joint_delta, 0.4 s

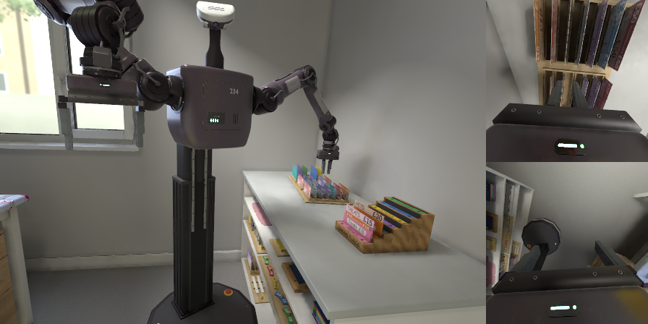R joints 17 135 -8 130 -68 41 127, 318 -382 1135, 0 0 -100, 0 -100 0, 110. L joints 10 121 -91 85 -11 36 47, 73 720 908, 0 -1 -100, -59 -81 1, 20. Torso joints 759. Base. Camera 856 -441 1198, -79 58 -19, 59 81 4

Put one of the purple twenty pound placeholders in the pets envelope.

R498500500499500499500500 L562423361353581562483500 B500500500
